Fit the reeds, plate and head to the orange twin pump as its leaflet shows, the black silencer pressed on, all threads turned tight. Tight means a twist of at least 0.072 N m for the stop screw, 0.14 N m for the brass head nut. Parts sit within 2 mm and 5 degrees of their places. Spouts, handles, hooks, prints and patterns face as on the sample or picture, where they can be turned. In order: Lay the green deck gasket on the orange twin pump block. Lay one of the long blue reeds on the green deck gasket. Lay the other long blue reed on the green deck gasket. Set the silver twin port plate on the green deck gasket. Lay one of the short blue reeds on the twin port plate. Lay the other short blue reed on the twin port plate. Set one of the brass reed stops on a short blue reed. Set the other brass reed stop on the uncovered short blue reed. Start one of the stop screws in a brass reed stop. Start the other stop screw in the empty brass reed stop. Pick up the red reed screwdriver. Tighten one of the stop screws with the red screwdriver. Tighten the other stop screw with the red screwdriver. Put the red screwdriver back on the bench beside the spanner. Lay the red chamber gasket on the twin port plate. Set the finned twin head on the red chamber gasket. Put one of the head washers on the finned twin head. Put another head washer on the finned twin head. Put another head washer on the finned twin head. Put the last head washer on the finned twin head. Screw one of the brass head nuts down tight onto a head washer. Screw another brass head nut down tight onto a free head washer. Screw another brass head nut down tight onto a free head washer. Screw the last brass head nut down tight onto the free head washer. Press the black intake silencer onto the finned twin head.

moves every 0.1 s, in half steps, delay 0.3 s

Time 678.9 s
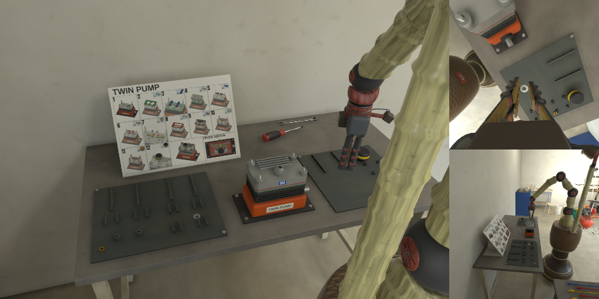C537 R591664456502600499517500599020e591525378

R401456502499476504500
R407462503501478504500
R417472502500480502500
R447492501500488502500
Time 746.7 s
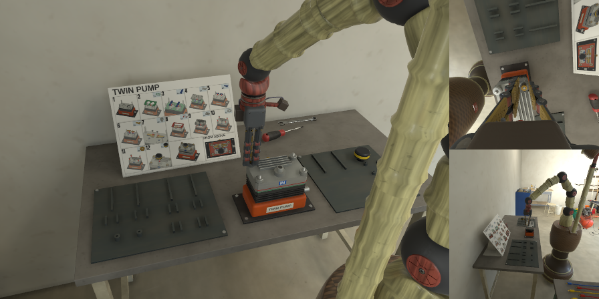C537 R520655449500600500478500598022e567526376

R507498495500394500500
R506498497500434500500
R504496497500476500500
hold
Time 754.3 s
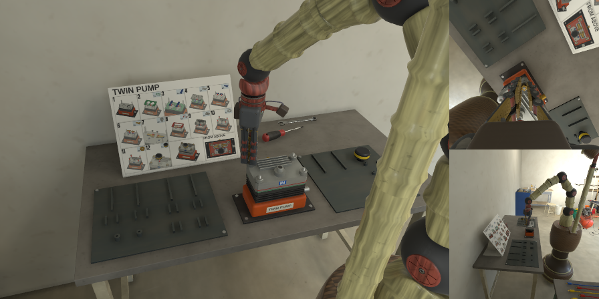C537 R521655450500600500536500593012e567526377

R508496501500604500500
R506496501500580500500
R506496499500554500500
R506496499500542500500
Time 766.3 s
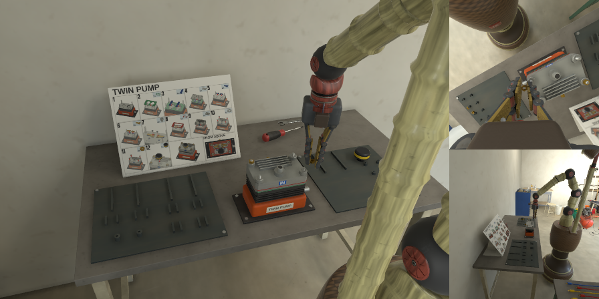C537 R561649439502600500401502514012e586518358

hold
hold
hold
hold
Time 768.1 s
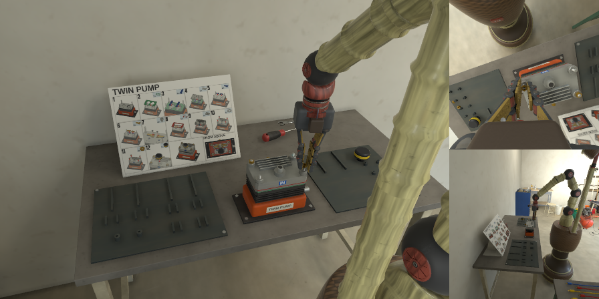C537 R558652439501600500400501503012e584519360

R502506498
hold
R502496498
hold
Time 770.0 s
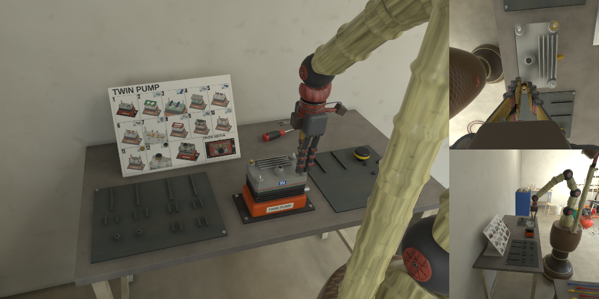C537 R557655440501600500489500599012e583520363

R506498501500614500500
R508498501502616500500
R508498499502616500500
R508498497500616500500
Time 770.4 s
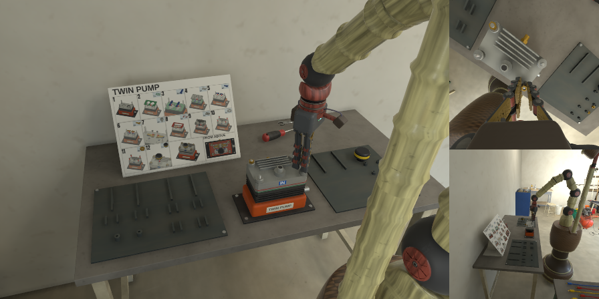C537 R557655441501600499568500573012e583520364

R508498497500616502500
R507498495500616502500
R507498493500616500500
R507498493500616500500
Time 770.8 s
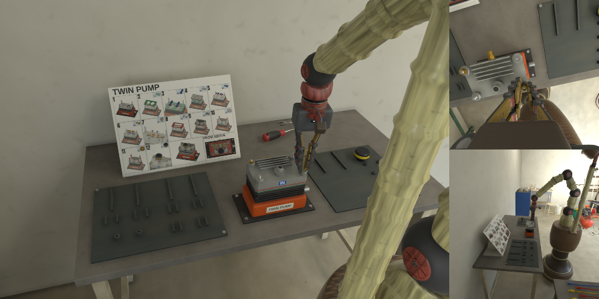C537 R558655442501600500600499495012e583520364

R505498491500614500500
R503498491500614500500
R503498491500616500500
R500498490500616500500
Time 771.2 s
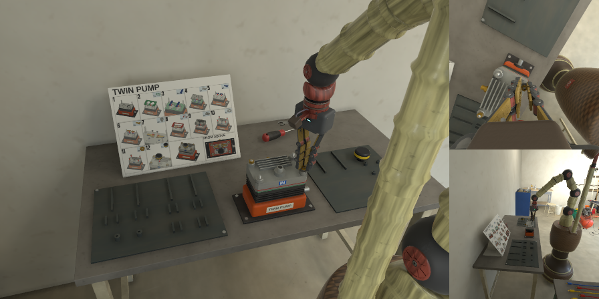C537 R560655441500600500561499421012e584520363

R500498490502616500500
R499498492502616500500
R497498492500606502510
R499498494500564502500
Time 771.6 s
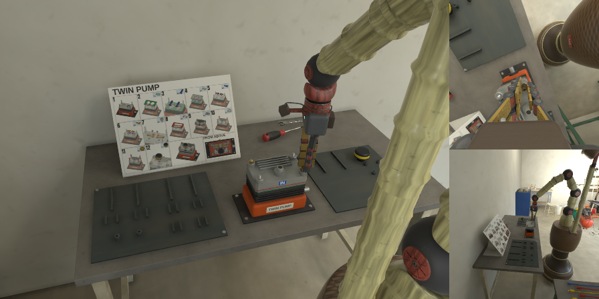C537 R560655440501600499479499402012e584520362

R502498498500514500500
R502498500500454500500
R505496503500406500500
R507496505500386500500
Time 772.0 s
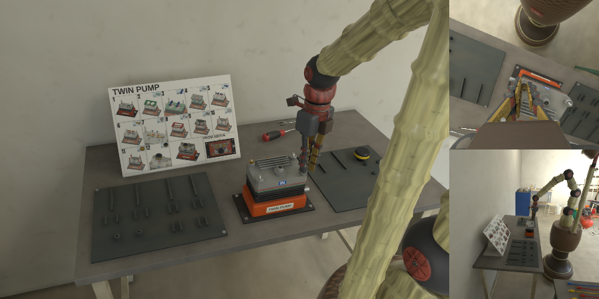C537 R559655439500600500421500439012e584519361

R505496505500384500500
R503496504500384500500
R501496504500382500500
R501496504498382500500
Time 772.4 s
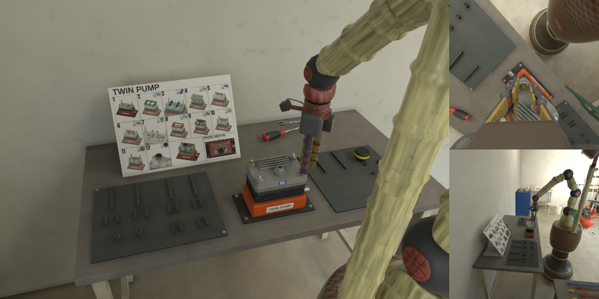C537 R560655440501600500465500406022e584520362

R499496504500384500500
R499496504500384500500
R498496500500384500500
R496498501500384500500
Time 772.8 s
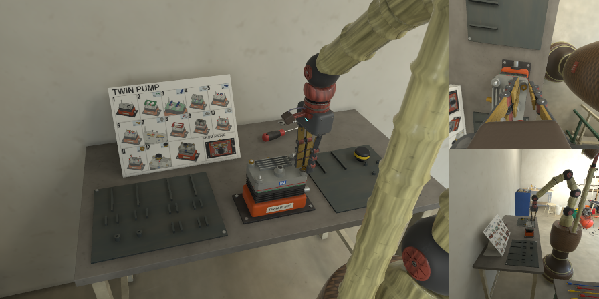C537 R559655441500600500540500408022e584520363

R496498499500384500500
R495498497500384500500
R495496497500384500500
R497496494500382500500
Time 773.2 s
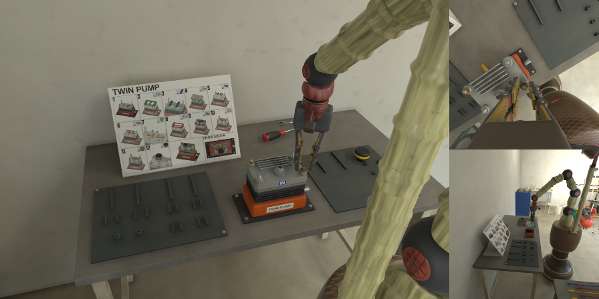C537 R558655442500600500598500482022e583520363

R499496494500382500500
R499498494500384500500
R499498494500384500500
R501496492500384500500
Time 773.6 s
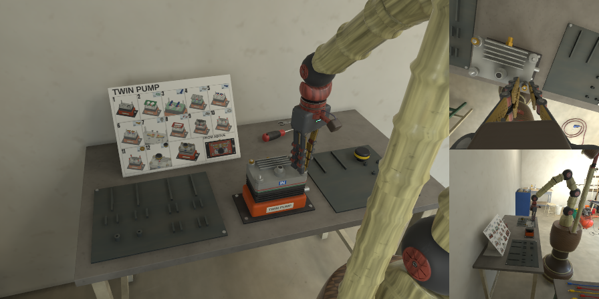C537 R557655441500600500577500564022e583520363

R503496491500384500500
R505496491500384500500
R505496493500384500485
R505496495500386500500
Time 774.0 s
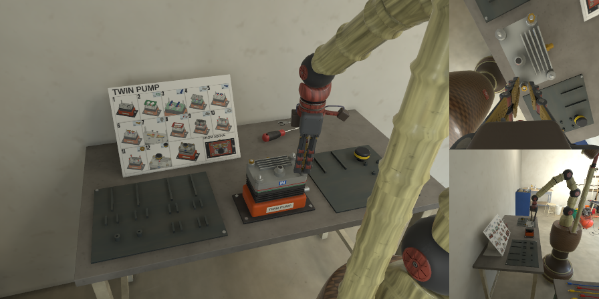C537 R557655440500600500501500600022e583520363

R505496495500394500500
R506496497500434500500
R504498497500476500500
hold
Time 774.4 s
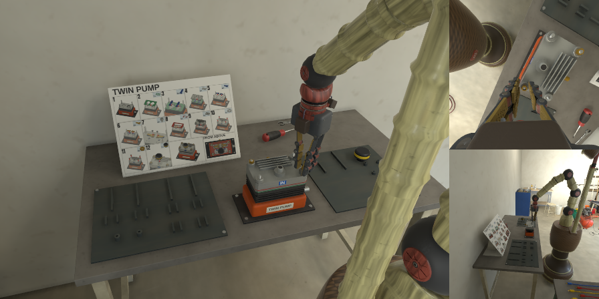C537 R557654439500600500424501565022e583519362

hold
hold
hold
R500496500500550500500
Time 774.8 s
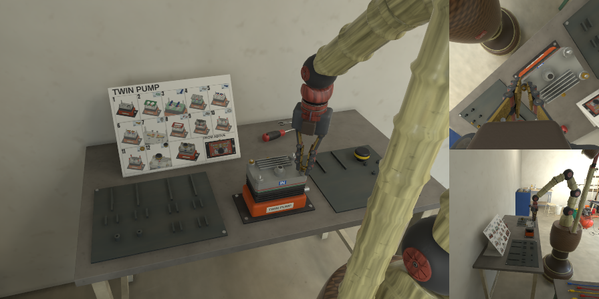C537 R558655439501600499408501540013e584519361

R498496502500598500500
R499496504502614500500
R501496504502616502500
R501496504502616502500
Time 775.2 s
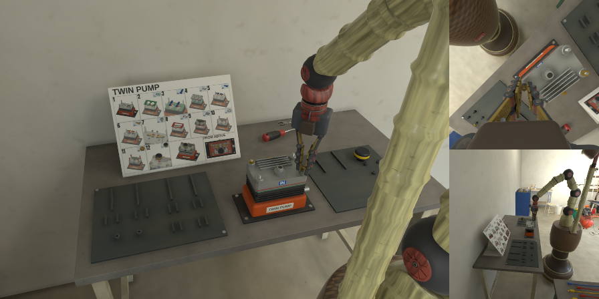C537 R557655439501600499415501553012e583519362

R503496506500616500500
R505496505500618500500
R505496503502618500500
R507496503502616500500
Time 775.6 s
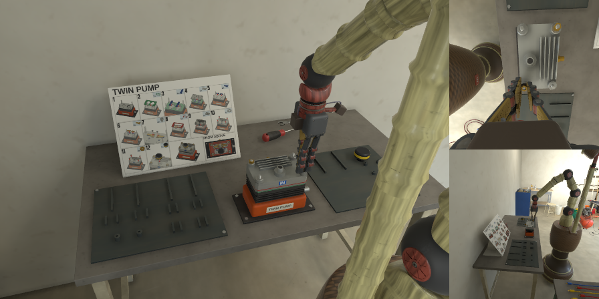C537 R557655440500600500485500599012e583520362

R509496503500616500500
R508496501500616500500
R510496498500616500500
R510496498502618500500
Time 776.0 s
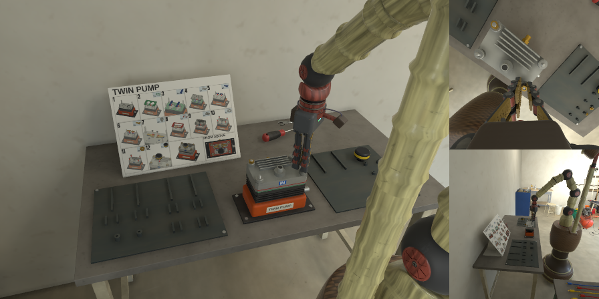C537 R557655441501600500566500575012e583520363

R510496496500618500500
R509496494500616502500
R507496495500616500500
R507496493500616500500
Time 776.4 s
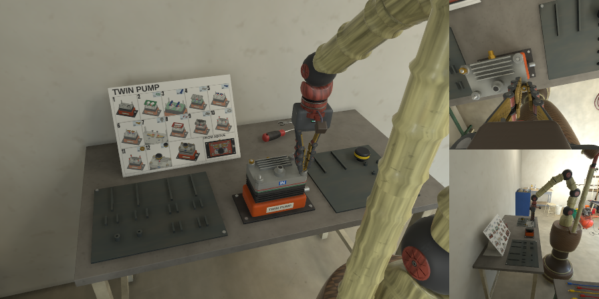C537 R558655442501600500600500508012e583520364

R505496491500616500500
R505498491500618500500
R503498491500618500500
R501498492502616500500
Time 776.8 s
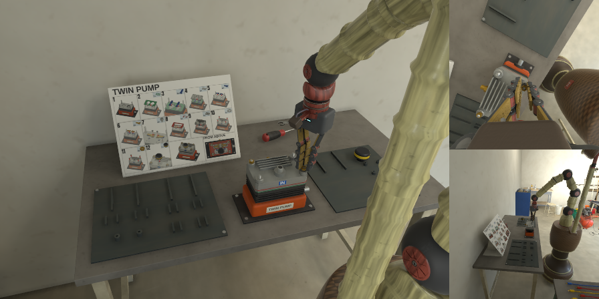C537 R560655441500600500562499422012e584520363

R501498492502616500500
R499498492500616502500
R499498494500608502510
R499496496500566500500
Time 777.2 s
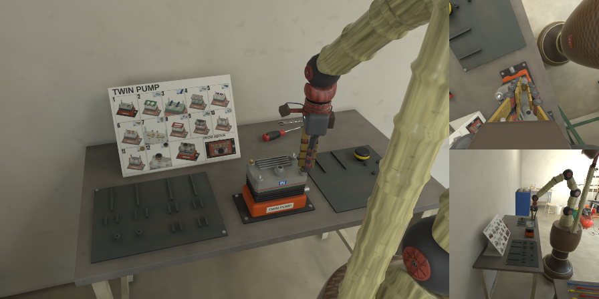C537 R560655440501600500480500402012e584520362

R502496498500514500500
R504496501500454500500
R504498501500408500500
R505498503500386500500
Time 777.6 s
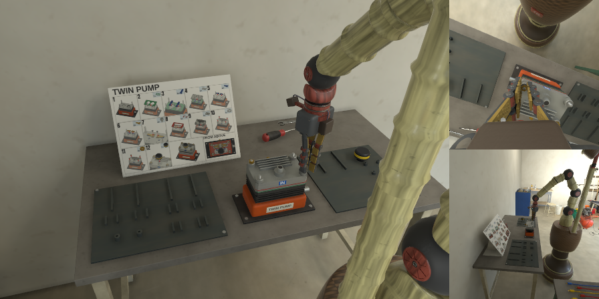C537 R559655439501600500420500440012e584519361

R505496503500382500500
R503496506500384500500
R503496506498384500500
R501498504498384500500
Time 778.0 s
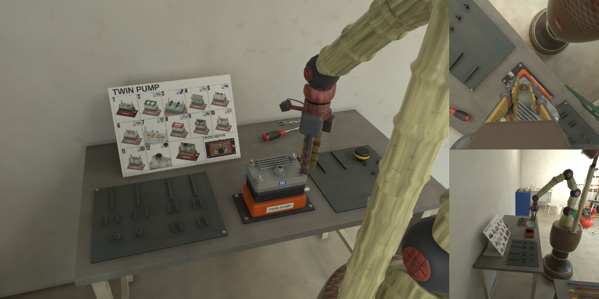C537 R560655439501600500454500411022e584520362

R499498504500384500500
R496496503500382500500
R496496501500382500500
R496498501500384500500
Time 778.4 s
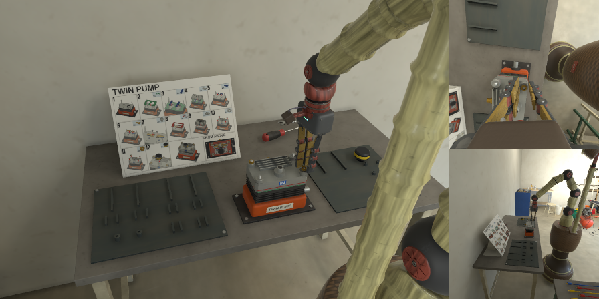C537 R560655441501600499539499408022e584520363

R498498498500384500500
R498496498500384500500
R497496496500384500500
R497498494500384500500
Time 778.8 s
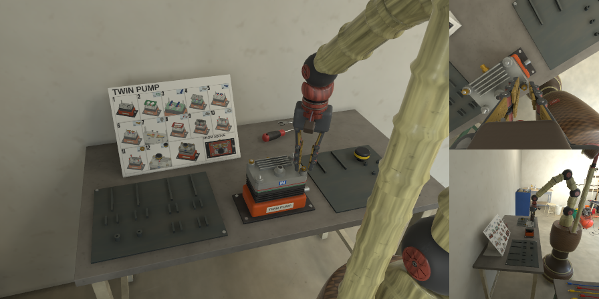C537 R558655442501600500598499481022e583520364

R497498494500384500500
R497496492500384500500
R499496492500384500500
R501496492500382500500
